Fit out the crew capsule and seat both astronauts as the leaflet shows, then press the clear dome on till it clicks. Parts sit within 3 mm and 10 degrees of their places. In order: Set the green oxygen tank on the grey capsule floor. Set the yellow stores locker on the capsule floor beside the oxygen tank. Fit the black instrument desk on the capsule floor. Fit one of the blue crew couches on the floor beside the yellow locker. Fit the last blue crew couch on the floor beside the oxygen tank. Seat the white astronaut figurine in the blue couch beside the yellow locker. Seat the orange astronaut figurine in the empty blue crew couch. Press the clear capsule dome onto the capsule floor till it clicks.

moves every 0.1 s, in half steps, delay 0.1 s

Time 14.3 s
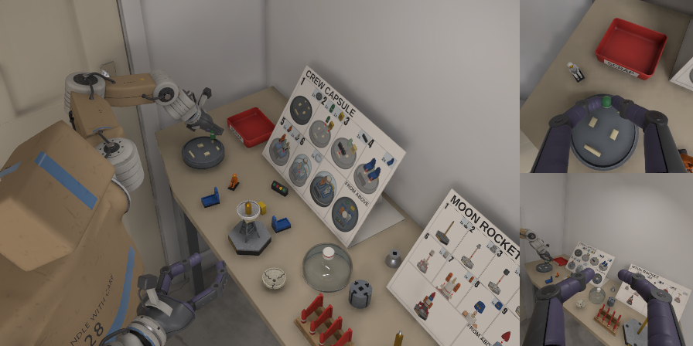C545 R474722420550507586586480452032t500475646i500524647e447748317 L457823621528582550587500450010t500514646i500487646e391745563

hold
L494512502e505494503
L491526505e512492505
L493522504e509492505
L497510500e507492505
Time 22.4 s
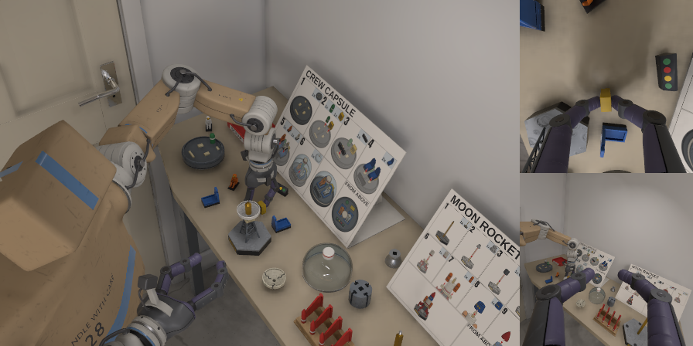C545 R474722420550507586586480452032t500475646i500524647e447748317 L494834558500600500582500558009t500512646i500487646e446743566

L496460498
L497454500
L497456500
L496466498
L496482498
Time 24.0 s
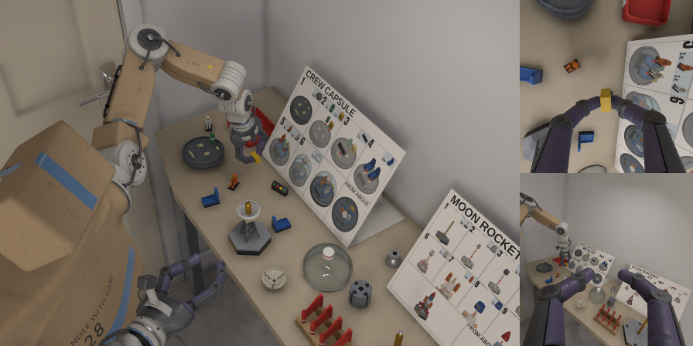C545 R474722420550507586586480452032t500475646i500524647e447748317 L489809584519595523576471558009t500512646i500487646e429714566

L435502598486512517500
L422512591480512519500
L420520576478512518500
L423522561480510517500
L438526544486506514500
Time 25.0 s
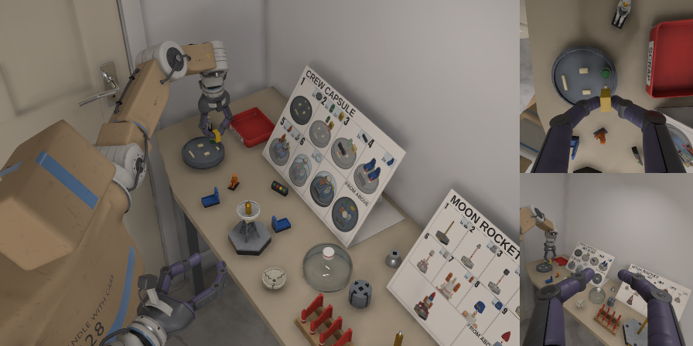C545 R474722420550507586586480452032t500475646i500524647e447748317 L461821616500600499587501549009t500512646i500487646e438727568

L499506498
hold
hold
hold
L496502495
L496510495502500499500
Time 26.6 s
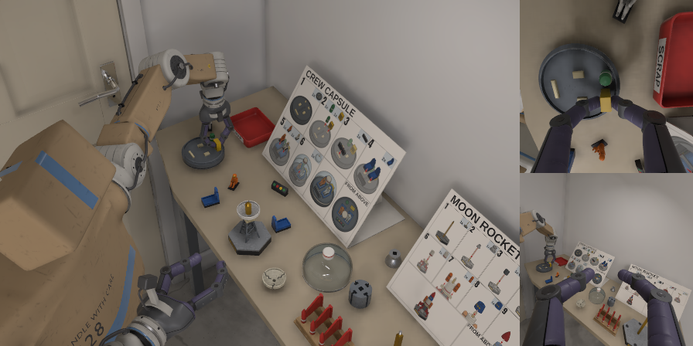C545 R474722420550507586586480452032t500475646i500524647e447748317 L462829616500600500587500550009t500512646i500487646e438732568

L496496498
L496494498t500491496i500515494
Lt500497499i500505498
Lt500501500i500499500
Lt500503500i500497500
Lt500505500i500495500
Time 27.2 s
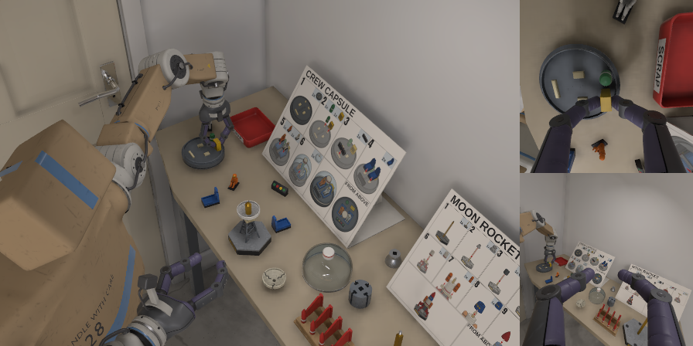C545 R474722420550507586586480452032t500475646i500524647e447748317 L461829616500600500587500550011t500513646i500486646e438732568

Lt500510500i500490500
Li500492500
Lt500505500i500495500
hold
hold
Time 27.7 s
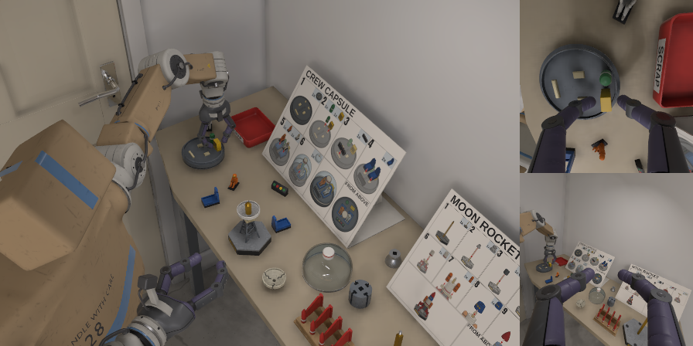C545 R474722420550507586586480452032t500475646i500524647e447748317 L461829616500600500587500550030t500524646i500477647e438732568

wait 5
L496496495
hold
L497496497
hold
hold
L496488498
L496478498
L497466497
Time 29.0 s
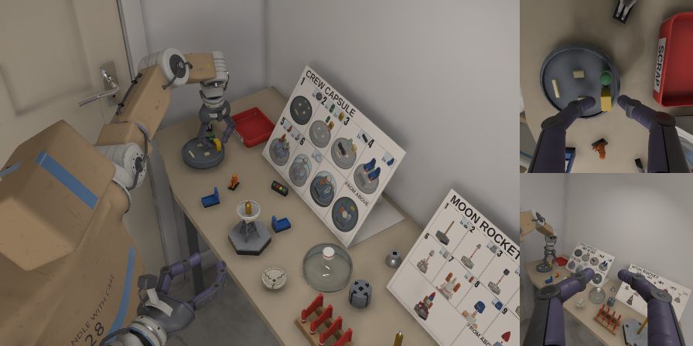C545 R474722420550507586586480452032t500475646i500524647e447748317 L461828616500600500587500550030t500523646i500477647e438731568

L499460496502502499500t500506500i500494500
L513458487506514498500t500518500i500482500
L531460477512528495500
L555470463517540496500
L574482449522546495500e499472493
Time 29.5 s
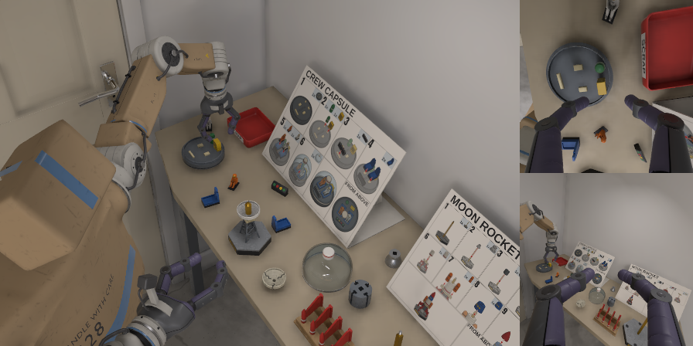C545 R474722420550507586586480452032t500475646i500524647e447748317 L465819614502600505591496540056t500537646i500465647e435722567

L586494437523550496500e508486494
L588500430522554498500e522500495
L581506425517556502500
L575510425512554505500
L567514424508554506500
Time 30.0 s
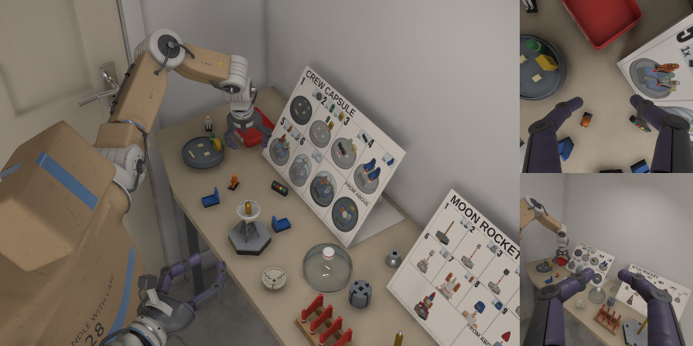C545 R474722420550507586586480452032t500475646i500524647e447748317 L487818598509597521599492493065t500541646i500459647e438718565

L558518426502554506500
L550520432498552507500
L539522444497548505500
L525526458498540504500
L512526474500530503500
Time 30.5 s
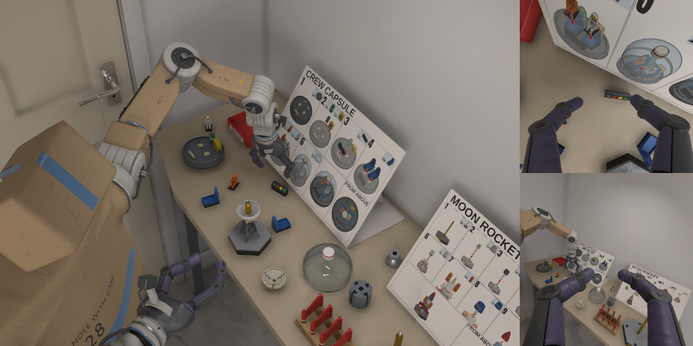C545 R474722420550507586586480452032t500475646i500524647e447748317 L503824580512598518585499447066t500541646i500459647e447728565

L504516486500516500500
L501502494499506498500
hold
hold
hold
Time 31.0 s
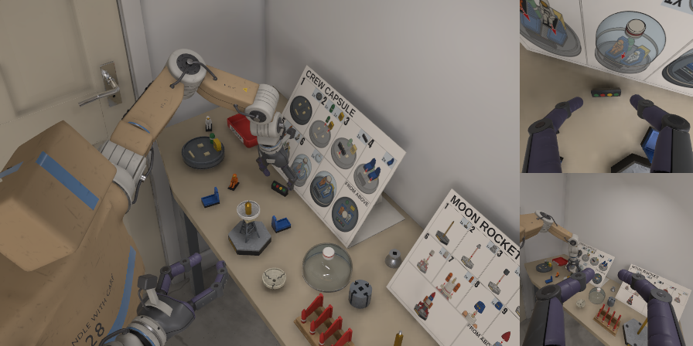C545 R474722420550507586586480452032t500475646i500524647e447748317 L505828576513598516576500435066t500541646i500459647e449731564

hold
L496494501
hold
hold
L496494498
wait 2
L498516504
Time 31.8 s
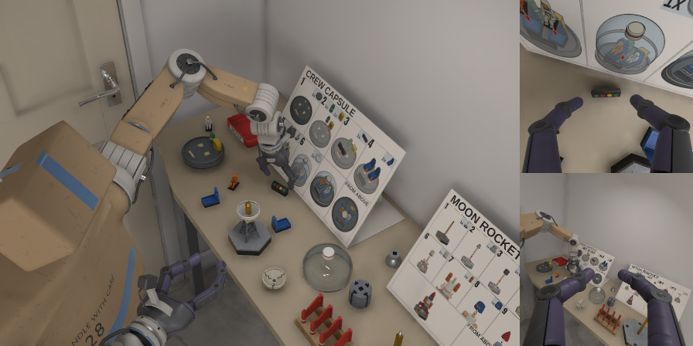C545 R474722420550507586586480452032t500475646i500524647e447748317 L506828576514598516576500435066t500541646i500459647e449731564

L501534507
L499530506
L498516501
L499508498
L497506500
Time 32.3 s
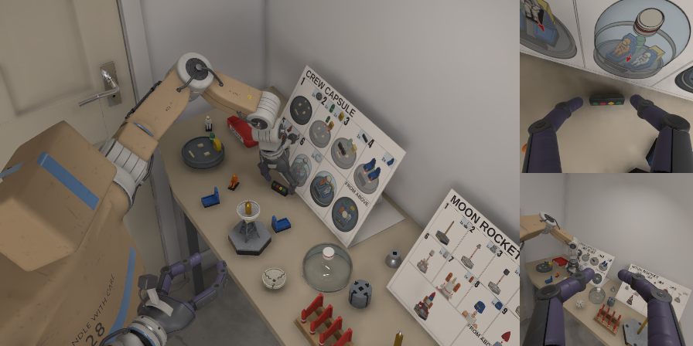C545 R474722420550507586586480452032t500475646i500524647e447748317 L506835578513598516576500435066t500541646i500459647e453733563

hold
hold
hold
L496496498t500494500i500506500
Lt500488500i500512500
Lt500488500i500512500
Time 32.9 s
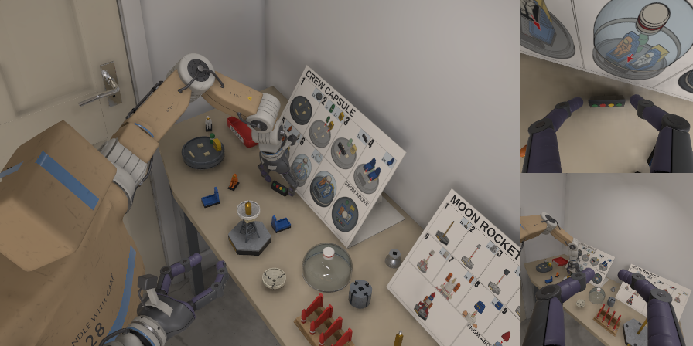C545 R474722420550507586586480452032t500475646i500524647e447748317 L506836578514598516576500435064t500540646i500460647e454733563

Lt500498500i500504500
Lt500494498i500510498
Lt500489497i500517496
L497494500t500486497i500519495
L497488500t500486497i500520495
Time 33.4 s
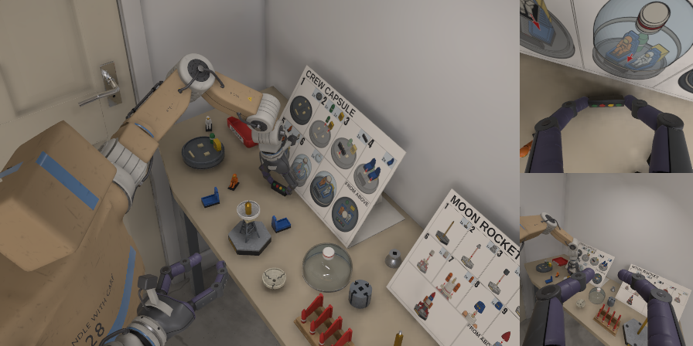C545 R474722420550507586586480452032t500475646i500524647e447748317 L506836578514598516576500435046t500531646i500469646e454733563

L496478498t500486497
L496464498
L496454498
L496452498e488492505
L494458499e488496505
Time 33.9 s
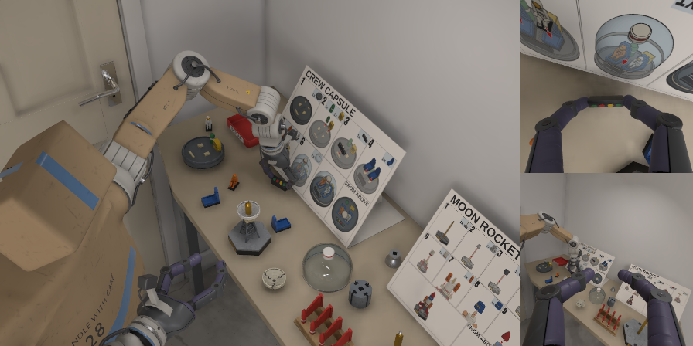C545 R474722420550507586586480452032t500475646i500524647e447748317 L507830578514598516576500435045t500530646i500469646e451732564

L494474499e494498502
hold
hold
L494476499500484497500
L493456504502468493500
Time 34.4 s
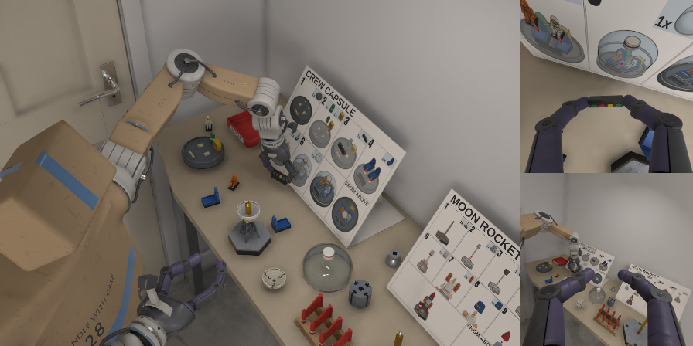C545 R474722420550507586586480452032t500475646i500524647e447748317 L507825578514598516576500435045t500530646i500469646e449731565

L489456509504458489500
L485464513507452486500
L480472517509448482500
L477478519511446478500
L475482520508446475500
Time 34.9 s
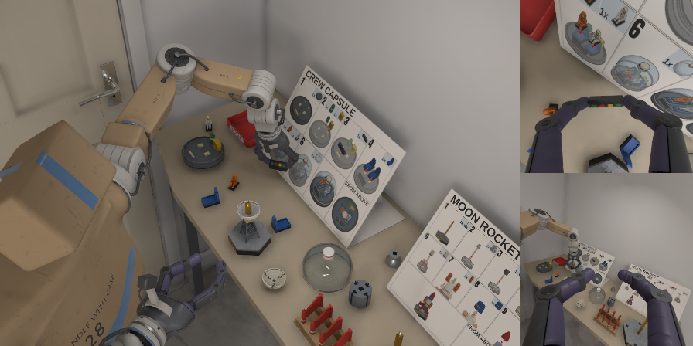C545 R474722420550507586586480452032t500475646i500524647e447748317 L505816581516595526595492469045t500530646i500469646e444728566

L474486522505446475500
L471488524504448476500
L469490525502448475500
L465492527498448473500
L462494526495448473500
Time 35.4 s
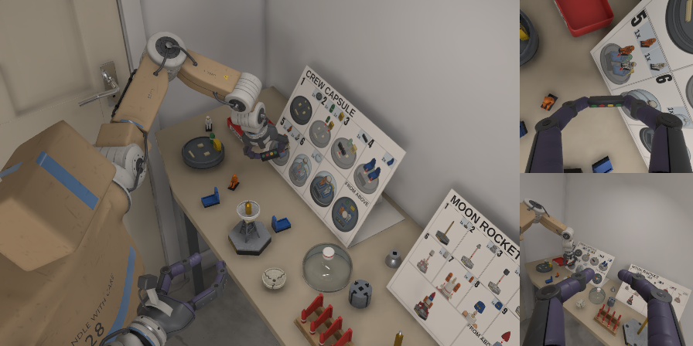C545 R474722420550507586586480452032t500475646i500524647e447748317 L498813588521589540594470516045t500530646i500469646e438720566

L459494526494448474500
L458494527492448475500
L453494528488448476500
L450496528485450476500
L448496528483448480500
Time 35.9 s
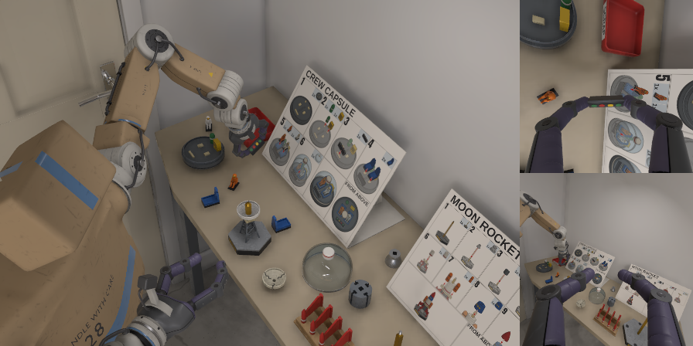C545 R474722420550507586586480452032t500475646i500524647e447748317 L488812596522587544566453559045t500530646i500469646e431714565

L444494526480448483500
L439494527480448485500
L436496527477448488500
L435498525474450493500
L432498525472450497500
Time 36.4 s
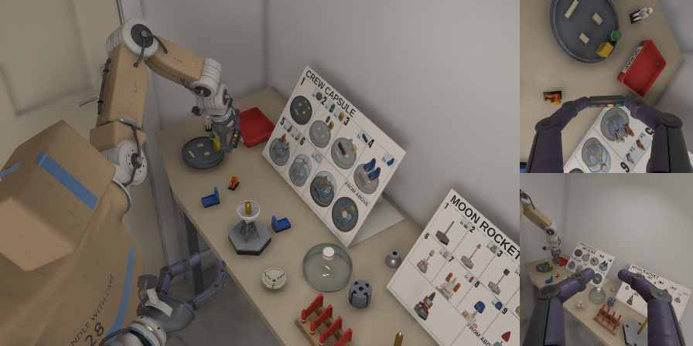C545 R474722420550507586586480452032t500475646i500524647e447748317 L473812603516591538523460589045t500530646i500469646e423710564

L433500522470452504500
L428500520469452510500
L430504516469456516500
L432506512468458518500
L440510508470460520500
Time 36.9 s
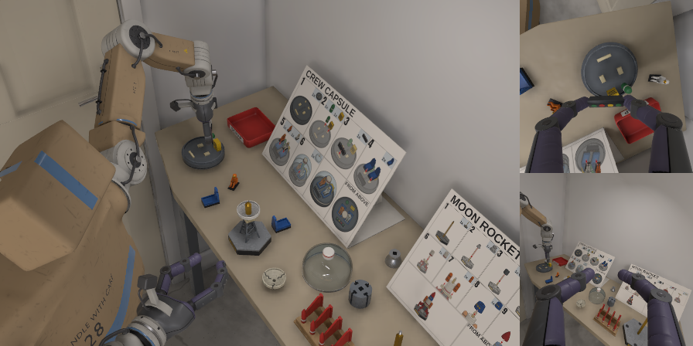C545 R474722420550507586586480452032t500475646i500524647e447748317 L454814608499599514481486597045t500530646i500469646e422712565

L449512504474464522500
L466514500481468518500
L479518497490472513500
L490526498498484507500
L494534499
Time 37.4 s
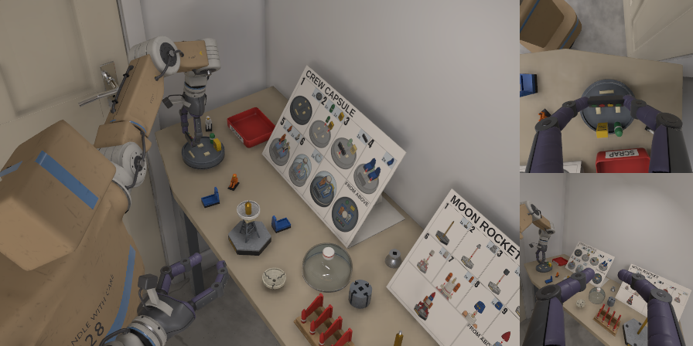C545 R474722420550507586586480452032t500475646i500524647e447748317 L443818609483598490451500587045t500530646i500469646e434724568

L496530498
L497518500
L497506497
hold
hold
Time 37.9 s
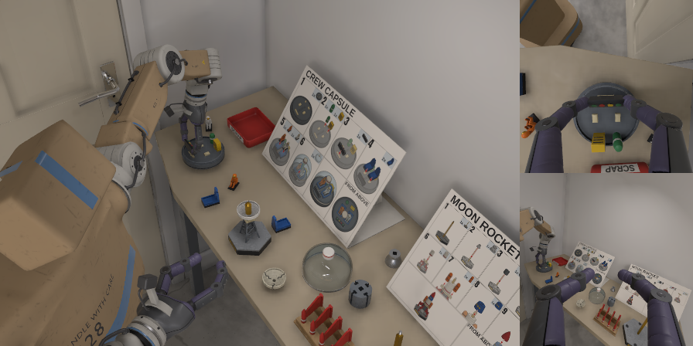C545 R474722420550507586586480452032t500475646i500524647e447748317 L442825609482598490450500586045t500530646i500469646e436729568

hold
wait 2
L497498500
L497498497
L497498497
hold
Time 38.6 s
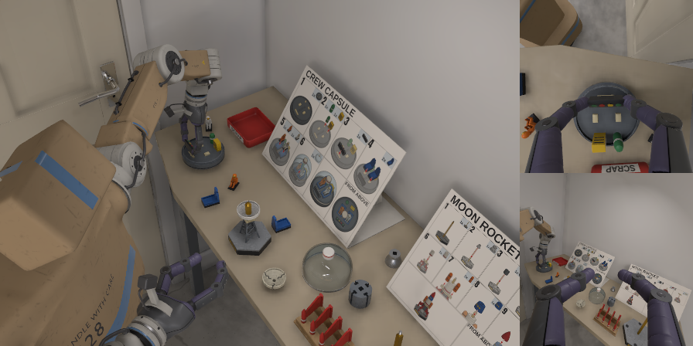C545 R474722420550507586586480452032t500475646i500524647e447748317 L442825609482598490450499587045t500530646i500469646e436729568

hold
hold
L497506497
L497514497499498498500
L497512497
L497508497
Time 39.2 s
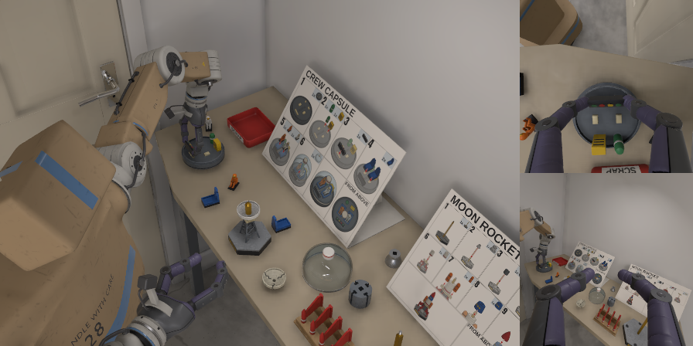C545 R474722420550507586586480452032t500475646i500524647e447748317 L442827609482598490449500586045t500530646i500469646e436731568

L496506498500500500500
L496506498
L497506497
L497506497
L497504497
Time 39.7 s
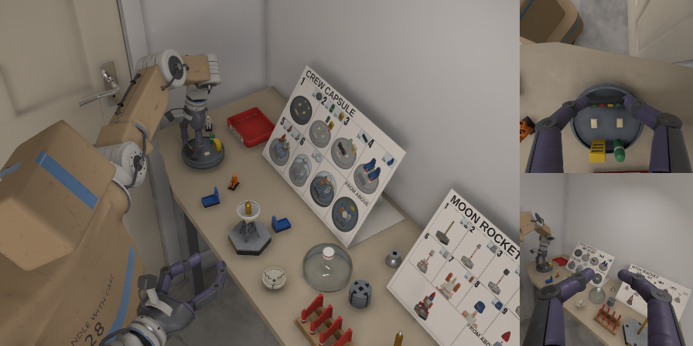C545 R474722420550507586586480452032t500475646i500524647e447748317 L442829609482598489449500586045t500530646i500469646e436733569

L497502497
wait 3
L496496498t500490498i500516496
Lt500497499i500505499
Lt500501500i500499500
L497496497t500503500i500497500
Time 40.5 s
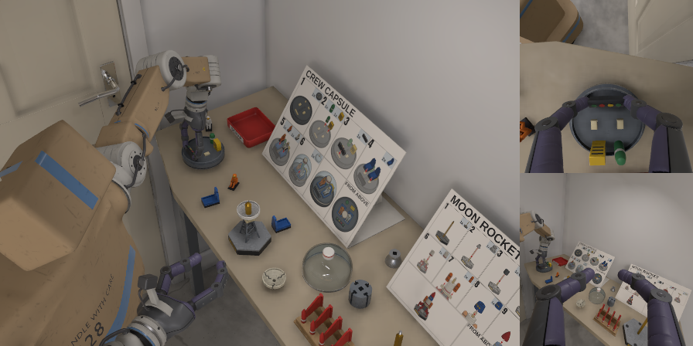C545 R474722420550507586586480452032t500475646i500524647e447748317 L442830609482598489449500586046t500531646i500469646e436733569

Lt500505500i500495500
Lt500507500i500493500
Li500495500
Lt500503500
hold
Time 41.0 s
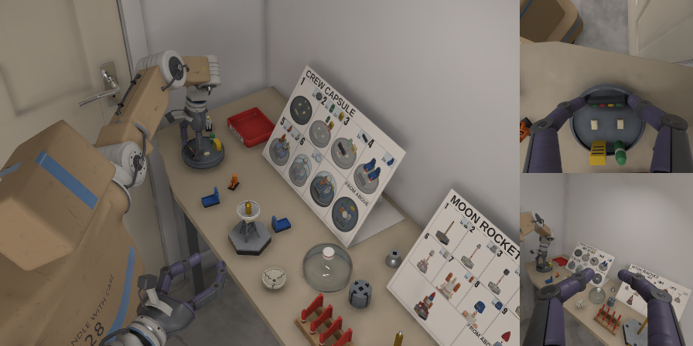C545 R474722420550507586586480452032t500475646i500524647e447748317 L442830609482598489449500586060t500539646i500462646e436733569

hold
L496488498
L496476498
L497462497
L499452498500502500500t500495500i500505500
L499456498502514496500
